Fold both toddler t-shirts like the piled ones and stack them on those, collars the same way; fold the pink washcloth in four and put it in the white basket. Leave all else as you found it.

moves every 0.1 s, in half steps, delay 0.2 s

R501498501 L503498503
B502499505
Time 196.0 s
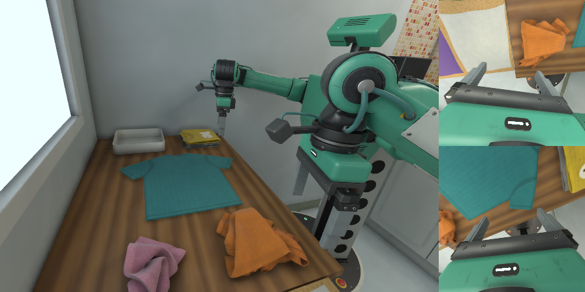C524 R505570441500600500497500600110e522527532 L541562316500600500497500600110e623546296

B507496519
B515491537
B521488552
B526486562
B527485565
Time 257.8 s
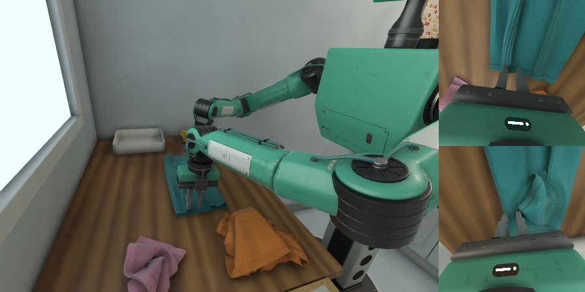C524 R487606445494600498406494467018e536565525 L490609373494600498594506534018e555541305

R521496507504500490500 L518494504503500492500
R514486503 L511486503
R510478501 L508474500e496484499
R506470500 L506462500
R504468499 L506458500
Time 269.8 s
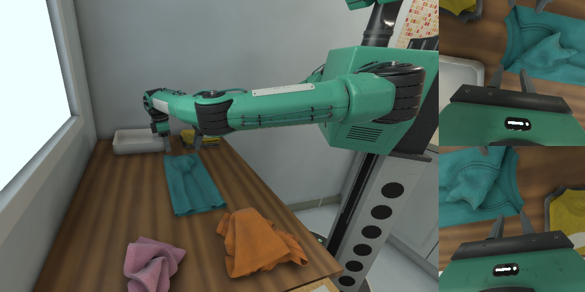C524 R480601461484599494467500594035e556572524 L451601451517598506534500406037e501536376

L503496503
hold
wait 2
R501508499 L501508499
R500518497 L501520499500500503500
R500528497 L503530497
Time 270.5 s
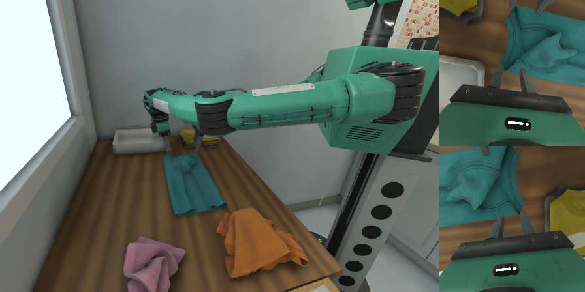C524 R479602461484598494467500594035e556572523 L451602451516598506534500406037e501536377

R499530496501500499500 L501534496500502503500
R500528494 L501532496
R500522497 L501526499499500501500
R501512499500502500500 L501512499
hold
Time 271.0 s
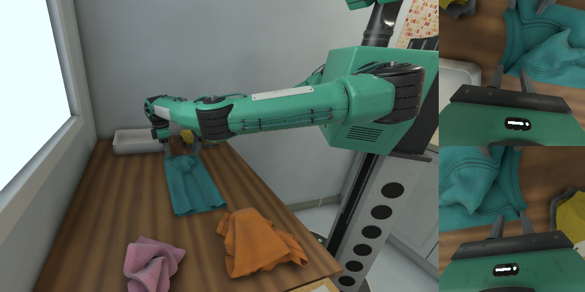C524 R479609460485599495467500594035e557575522 L451610451515599505533500406037e502540377

hold
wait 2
R501498501
R503500503
hold
R501498501
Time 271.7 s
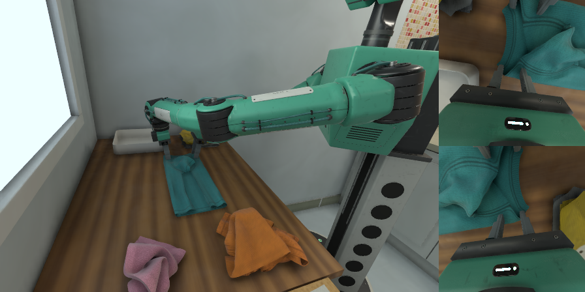C524 R479610460485599495467500595035e557575521 L451611451515599505533500406037e502541377

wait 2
L503500500
R503502500 L503502500
R501504499 L503504500
R500506500 L503506500
R500506500 L503506500
